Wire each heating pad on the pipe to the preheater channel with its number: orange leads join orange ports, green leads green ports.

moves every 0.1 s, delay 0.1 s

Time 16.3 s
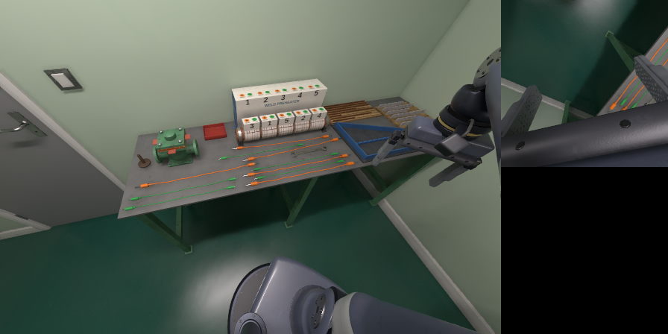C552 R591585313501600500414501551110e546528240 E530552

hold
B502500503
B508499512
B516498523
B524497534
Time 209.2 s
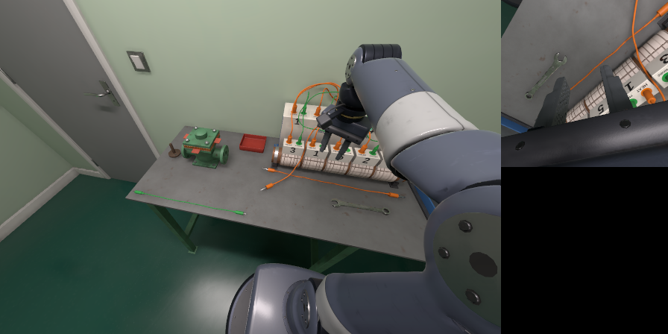C549 R556589343503600503429500570038e542529257 E512548

R484515502491513511500
R485519505492512512500
R485524508492512512500
R486529512493513512500
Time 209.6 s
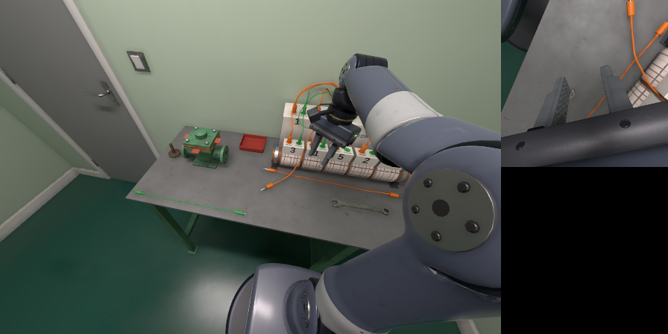C549 R549596343485598490444500583038e544530266 E512548

R487532516494513513500
R487534518495512514500
R487536519495512513500
R487537520495513513500
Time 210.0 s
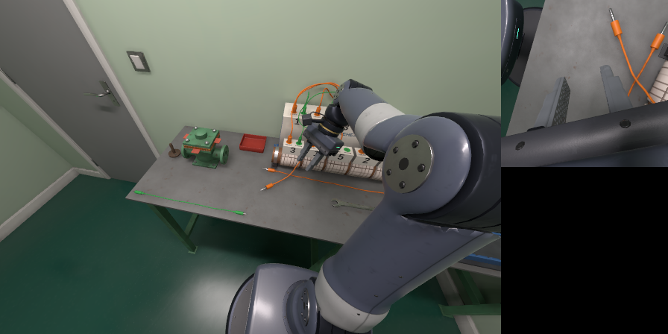C549 R543610350464592485461500592038e547532278 E512548

R487538520496513514500
R485540518498511513500
R482544515498510511500
R482542510499508508500
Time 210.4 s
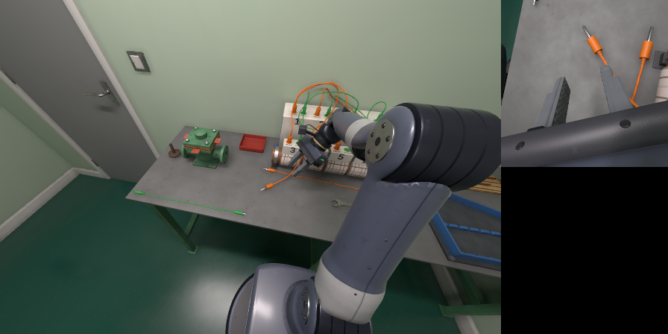C549 R536628358444582488479500598038e552538293 E512548

R483536505500505505500
R487527501
R491518499
R495509498
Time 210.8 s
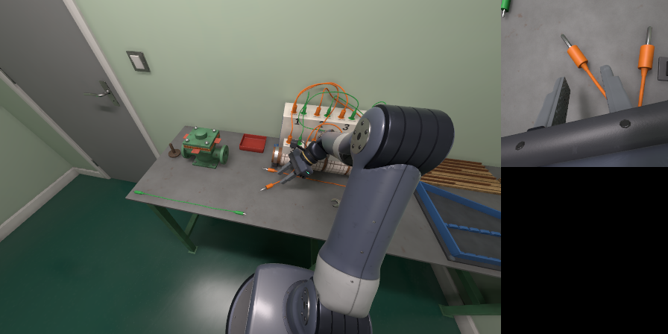C549 R529644361436577491486500599038e553544302 E512548

hold
hold
hold
hold
R493502497500499500497
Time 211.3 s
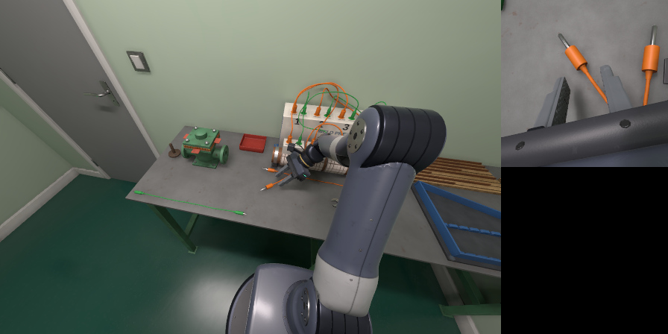C549 R528646361436577491486500599038e552544303 E512548

R486505495
R482509494500499500500
R482512494500499500500
R487513496500499500500
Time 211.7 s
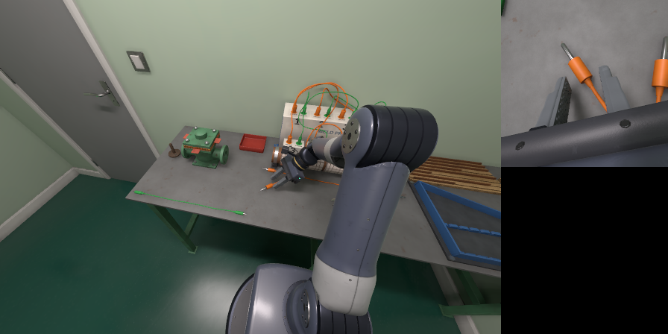C549 R521649359437577490485500599035e550545304 E512548

R493511497
hold
R500501499
R500500500500500500465
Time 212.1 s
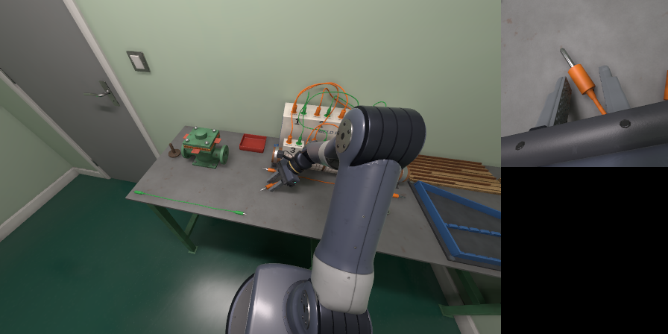C549 R519653358437577490484500599035e549546306 E512548

hold
hold
hold
hold
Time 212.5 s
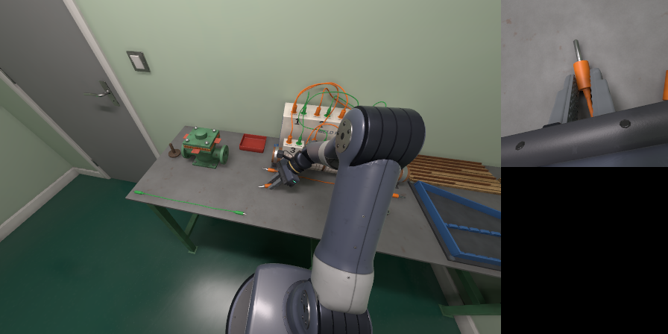C549 R518653359437577490484500599016e549546306 E512548

hold
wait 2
R501492499
R501483498
R504471497501499499500
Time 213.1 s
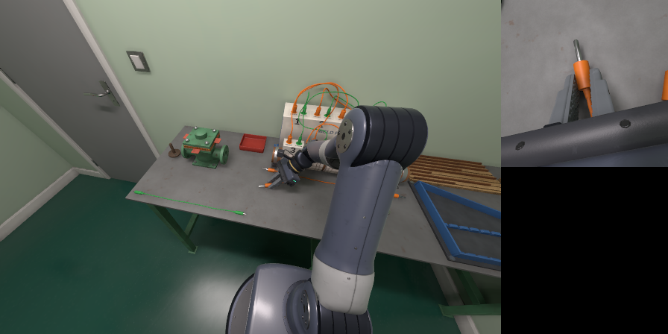C549 R519651358437577490484500599015e549545306 E512548

R508462496501498498500
R516457493501495495500
R524455489501493491500
R532459486502491488500
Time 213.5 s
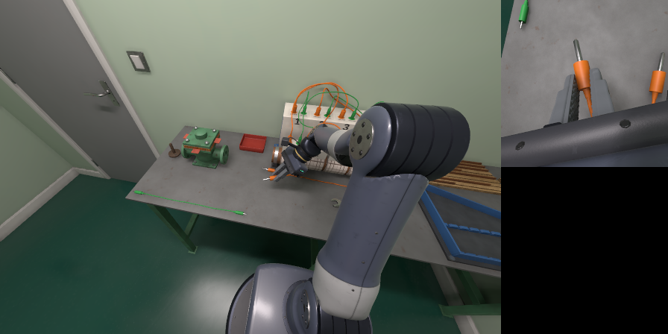C549 R524634357442581488479500598015e548539296 E512548

R538463484504489487500
R541465484505488486500
R541466484505488486500
R542466484505488486500
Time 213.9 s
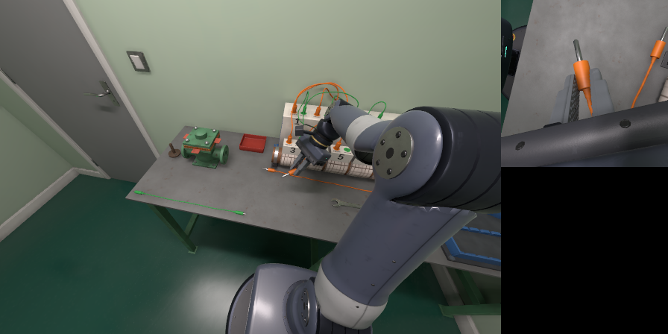C549 R540618350461591486464499593015e548534282 E512548

R542466485506489486500
R542466485507488486500
R541466486507488486500
R541467490508488487500
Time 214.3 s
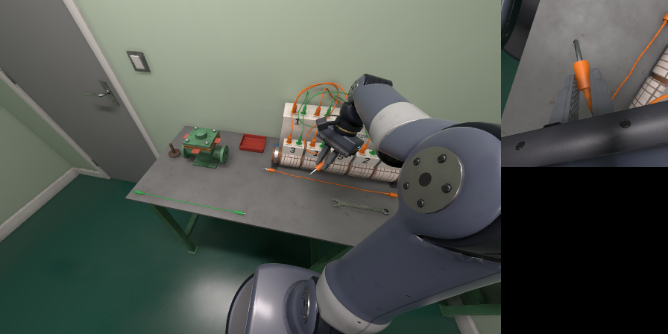C549 R558603344483598490448499586015e546530270 E512548

R542468493509488487500
R542470497509488488500
R542471500510489488500
R541473505510489488500
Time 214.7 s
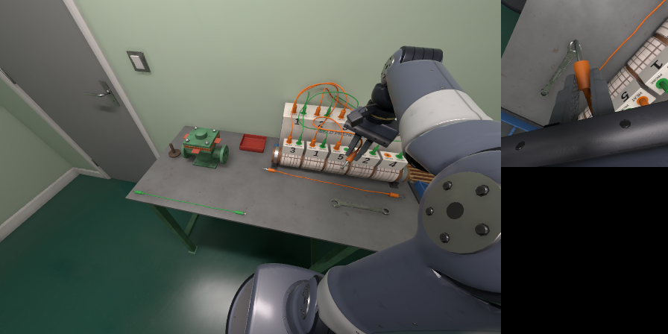C549 R576589342502600502434499575015e545529261 E512548

R541473508511488489500
R541476513511488490500
R542477518512489490500
R541480525513489491500
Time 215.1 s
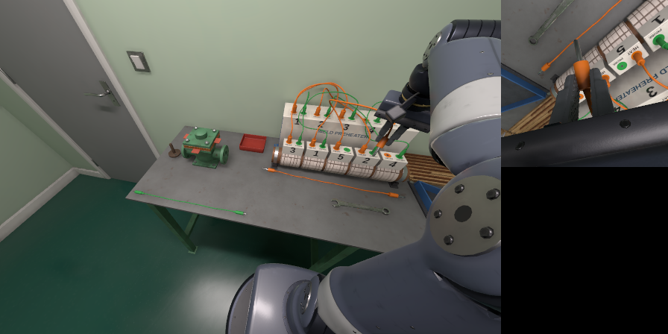C549 R594578346516597520421500562015e545529259 E512548

R541482530513489491500
R540486535513489492500
R539488540513489492500
R537491544513490493500
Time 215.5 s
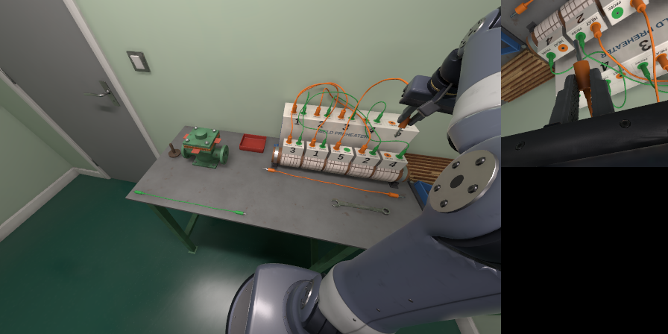C549 R612570360522589541412500547015e550530266 E512548

R535493545512491495500
R534494546512491495500
R533494547513490495500
R533494546513490496500
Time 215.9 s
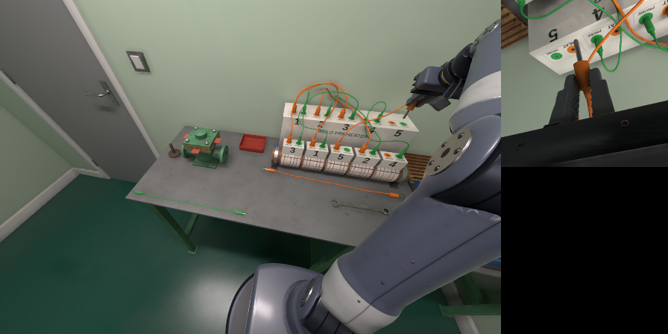C549 R628567380522578559406500534015e561534278 E512548

R532498544513491497500
R526512536511493498500
R518527526508495498500
R509535513505497499500
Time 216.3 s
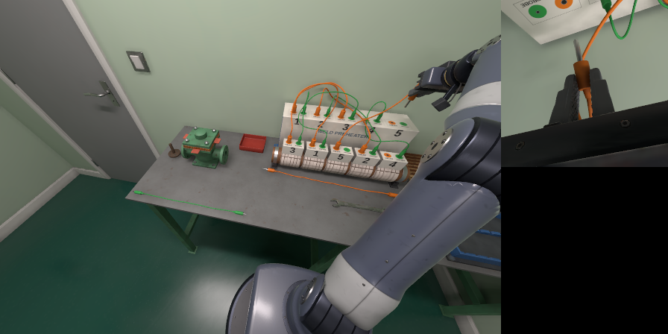C549 R640570397517566573402500522015e574543290 E512548

R502535502
R499527497
R498518498
R499509499
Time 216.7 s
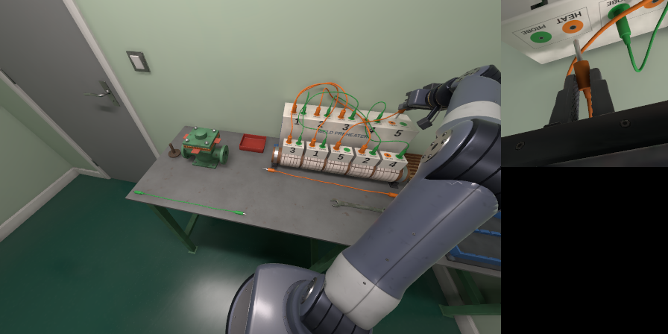C549 R642584398516564575402500520015e576544291 E512548

hold
hold
hold
R500502501499500500500
R500505503498500499500
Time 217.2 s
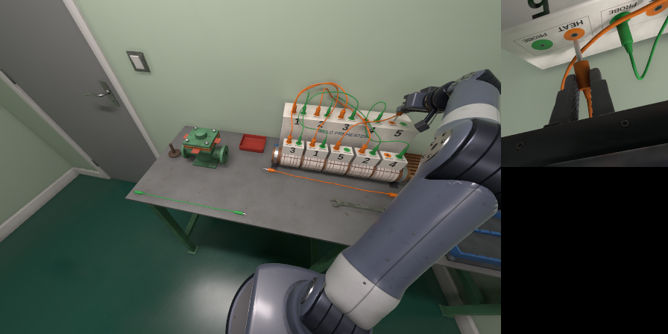C549 R642585399516564575402500521015e576544291 E512548

R500506502498500499500
R500505500
R499505499
R499505499
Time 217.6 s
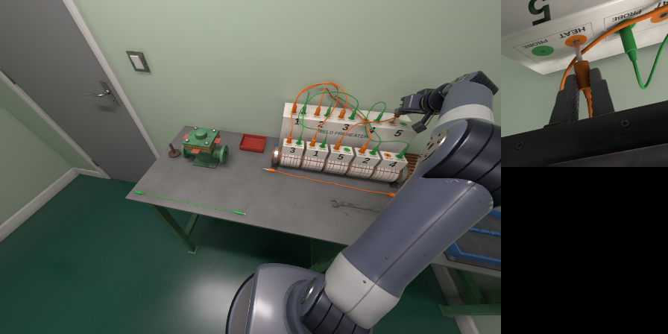C549 R642588400516566574402501520015e576545292 E512548

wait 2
R500499499
hold
R500500499
R500507499
R500515499
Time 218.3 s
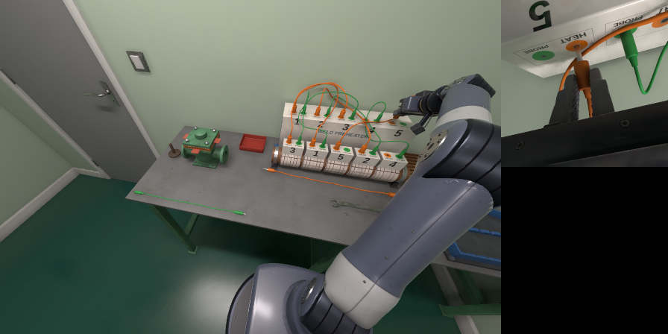C549 R642590399516566574402501520015e576545292 E512548

R500520499
R500520500
R500523501497500501500
R501523501
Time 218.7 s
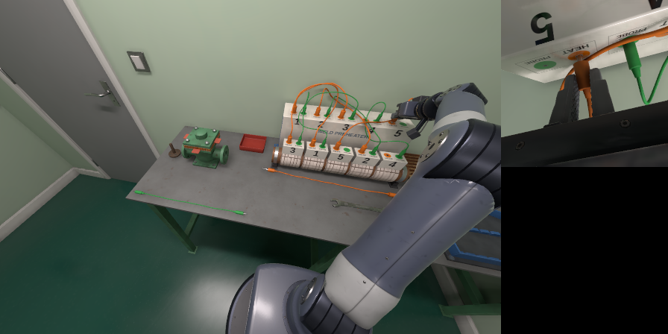C549 R642593400517564575402501521015e576545293 E512548

R500517501
hold
R500511500
R500506500
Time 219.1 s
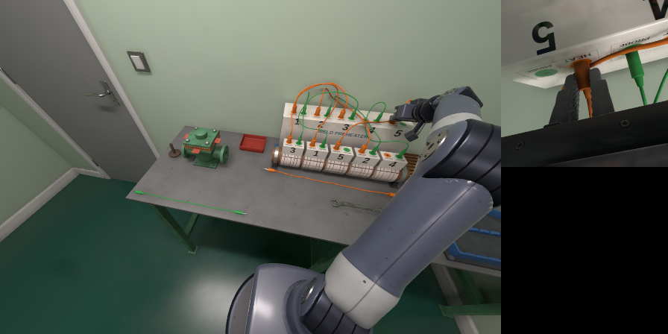C549 R642595400517564575402501521015e577545293 E512548

R500501500498500501500
R500498500
hold
R500497499
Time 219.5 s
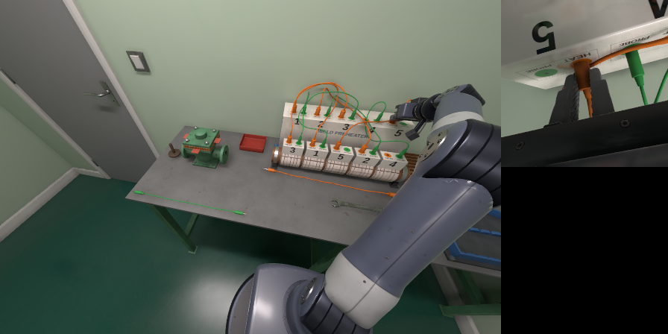C549 R642595399516566574402501521015e576545293 E512548

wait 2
R500499499500500500513
R500499498
R498494491
R494487482499499500500
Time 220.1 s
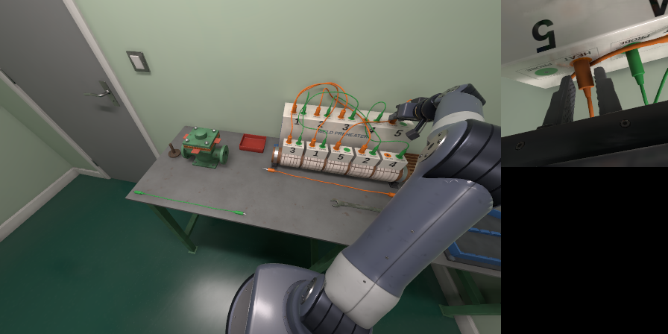C549 R642595399516565574402501521029e576545293 E512548

R483481474497497501500
R471481471493494501497
R460484472490490501500
R452487473487487501500
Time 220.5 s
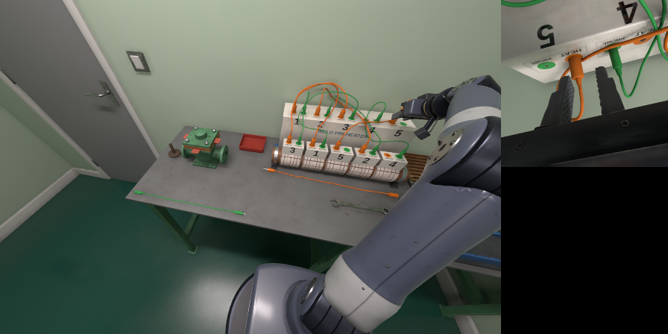C549 R635588390512569571401501516025e571540285 E512548

R449489472486486501500
R449489472486486501500
R449489472485486500500
R449489472485486499500
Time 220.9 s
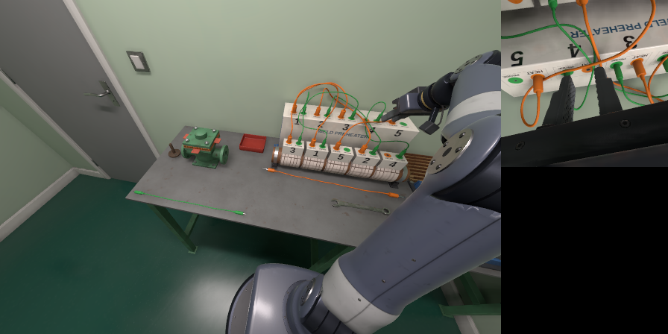C549 R614582378499582558400501497025e561534278 E512548

R450489472486486498500
R450489471486485498500
R450491472486486497500
R451493473486486496500
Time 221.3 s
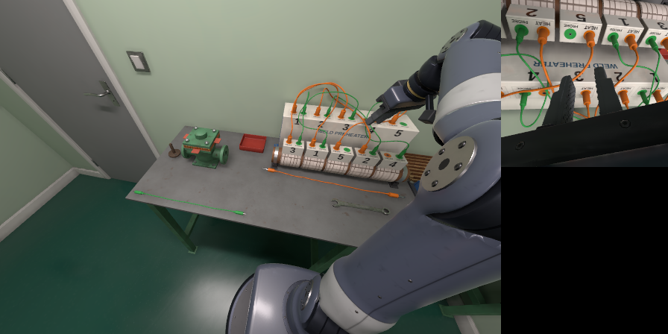C549 R592577366492592539403501475025e553531271 E512548

R451496474486486496500
R450498475487486495500
R450502476487486494500
R450505476487486494500
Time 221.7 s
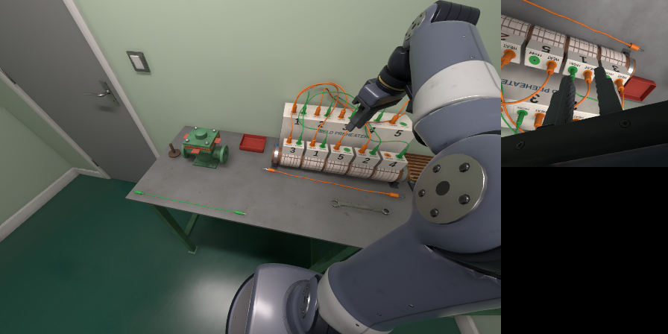C549 R571575355493598518410501456025e546530265 E512548

R450509478488486493500
R451511480489487493500
R452515481489487493500
R453518483490487492500
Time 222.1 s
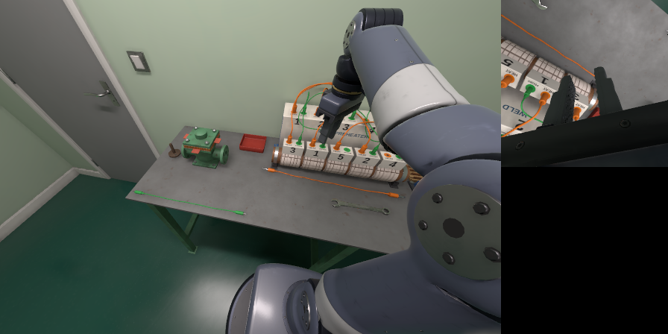C549 R549579346502600500421501438025e542529261 E512548

R454521486491488492500
R455524487491489492500
R456528489492489492500
R457529491493489493500
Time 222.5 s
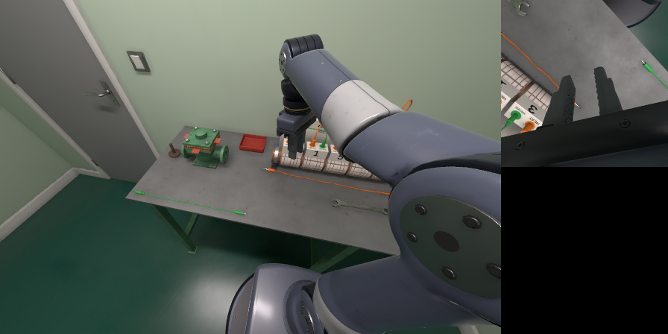C549 R528588339516598487434501425025e539529264 E512548

R459530492494490493500
R459532492494490492500
R460533493494490492500
R461532494495491492500
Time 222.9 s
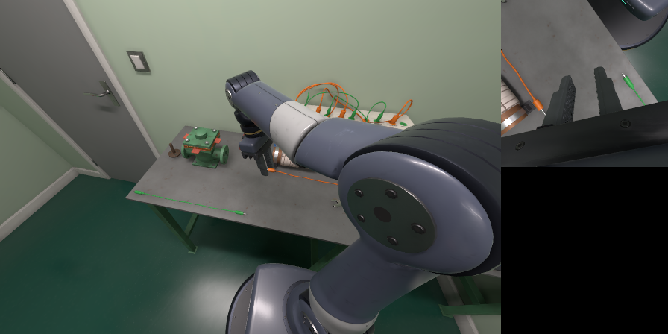C549 R509601335531593482447501415025e532531273 E512548

R461531494495491492500
R460531494496490492500
R460532494496490492500
R461533494496490491500
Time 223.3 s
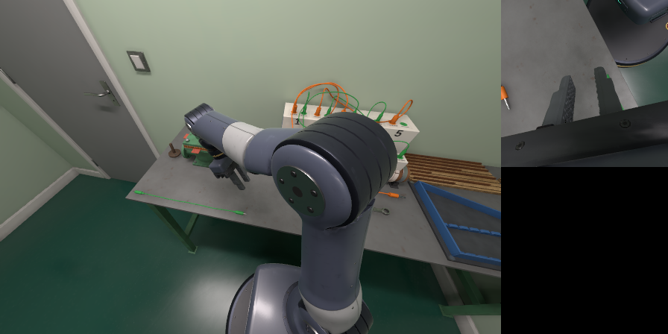C549 R491616333546586481461501408025e517537283 E512548

R467536494497491492500
R474541494498492493500
R488540494499494495500
R500538495499496497500
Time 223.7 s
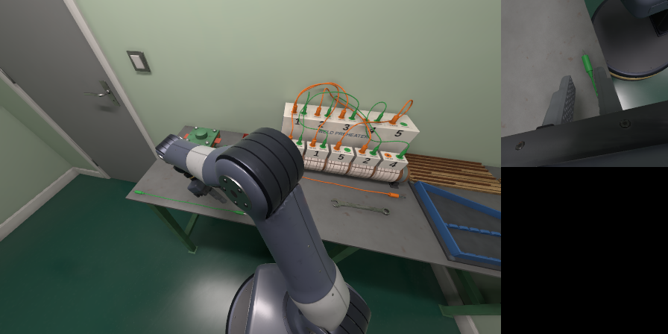C549 R476632330560579484474500404025e500548290 E512548

R507528496
R507518497
R505508498
hold
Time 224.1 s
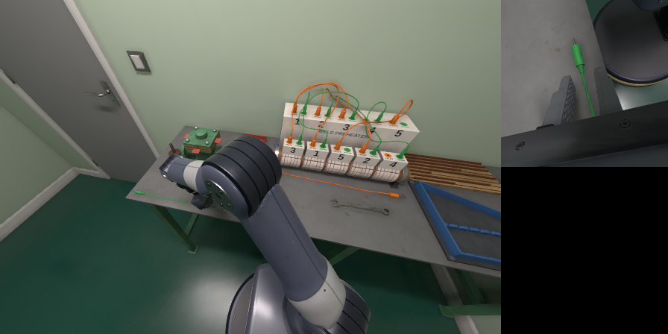C549 R477645328563577485477500403025e495552292 E512548

R501499500
hold
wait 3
R502499500
hold
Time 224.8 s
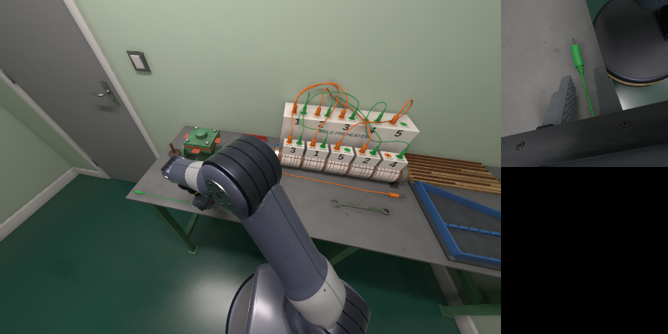C549 R478646328562577485477500403025e495552292 E512548

hold
hold
R508502499500499500497
R516506498
R521510498500499500500
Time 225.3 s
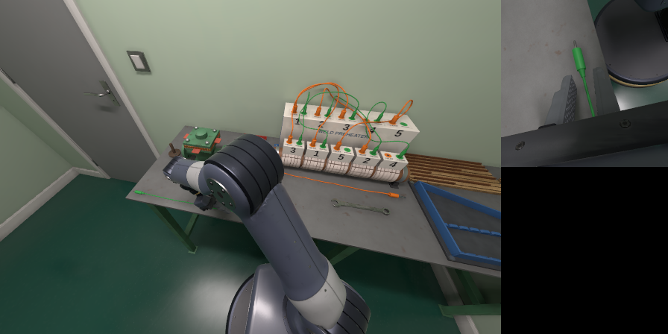C549 R480647328563577486478500402022e496551292 E512548

R521512499500498500500
R515513499
R508511498
R503506499
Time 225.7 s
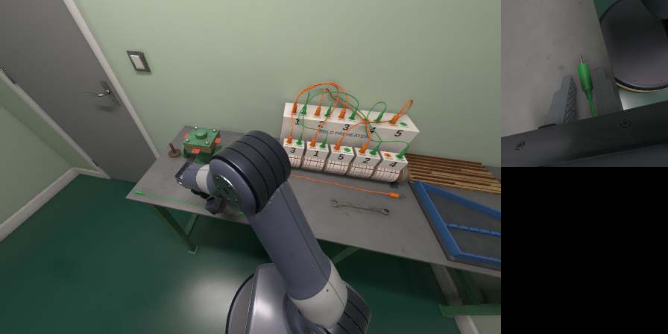C549 R487652328563577487480500402022e498550293 E512548

hold
R501501499500500500478
hold
R501501499
R501501498
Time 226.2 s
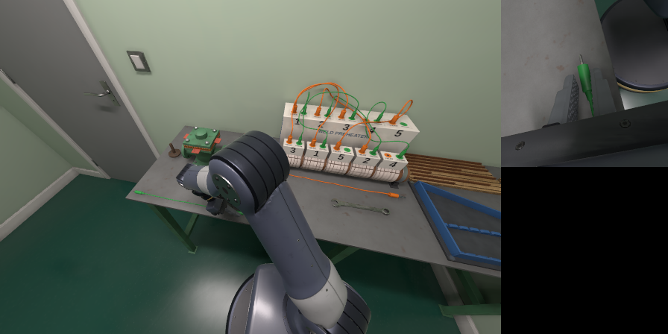C549 R487653328563577488480500402013e498551293 E512548

hold
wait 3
R501493498
R502483498
R505471498500502501500
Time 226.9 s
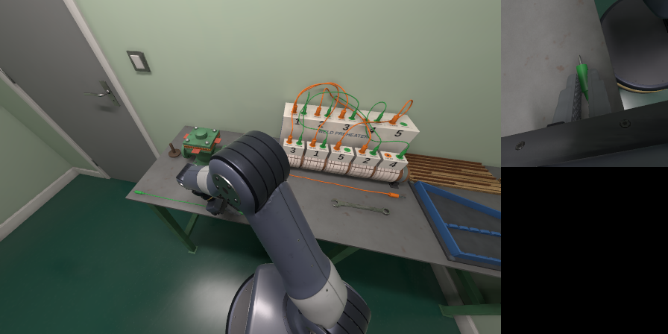C549 R488652327563577487480500402011e499550293 E512548

R510463497501504502500
R521461495501507504500
R533463492502511507500
R541470490503514508500
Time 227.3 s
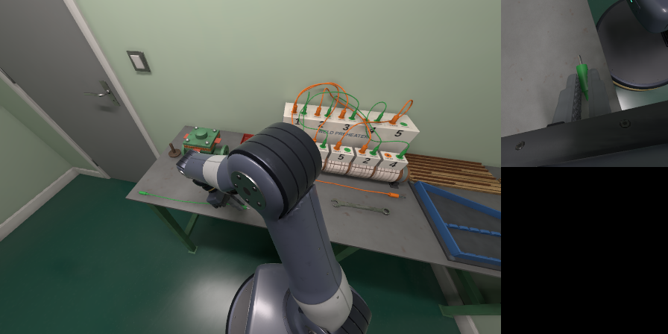C549 R492637326559579484474500403011e508542287 E512548

R545478489503516509500
R546482490504516509500
R546482491505516509500
R545482491506516508500
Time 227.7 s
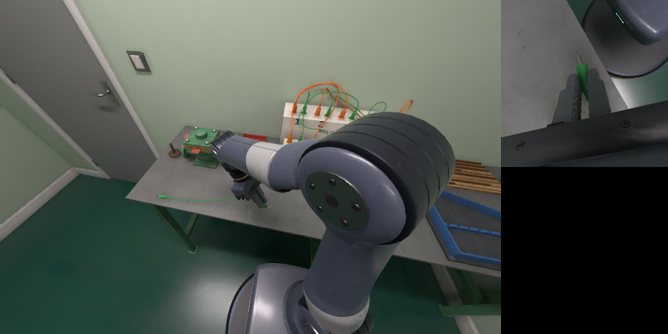C549 R511627322543587477453500412011e528533275 E512548

R546482491506515508500
R546482491506515507500
R545482492507516507500
R546482492508516507500
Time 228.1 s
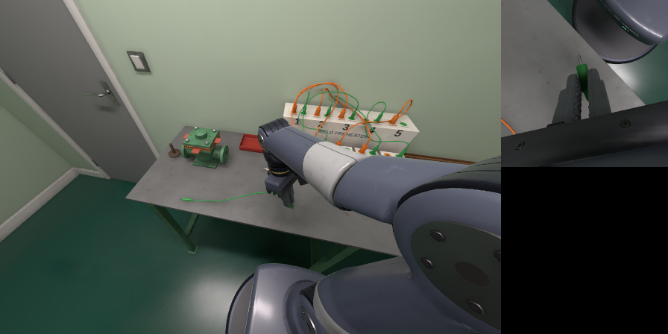C549 R531619319525594477433500426011e540529259 E512548

R546481493508516506500
R546482495508516505500
R545483497509516505500
R544483500510515505500
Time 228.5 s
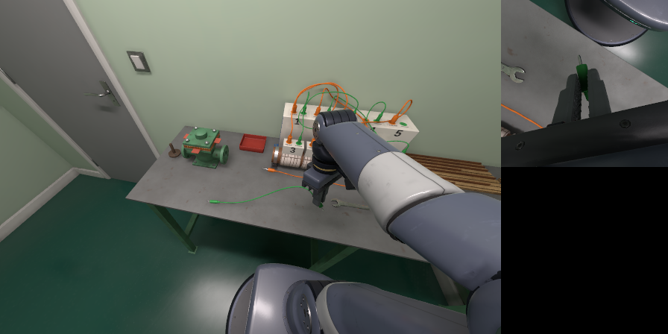C549 R551611316510598484417500444011e541529244 E512548

R541484504510514504500
R539486509511514504500
R537487513512514504500
R534489518513514503500
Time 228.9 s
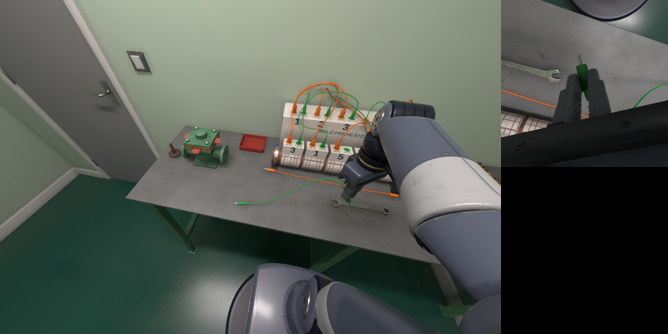C549 R569604317500600499407500464011e536530241 E512548

R530490522514513503500
R527492526515512503500
R524494530515512502500
R521496535516511501500
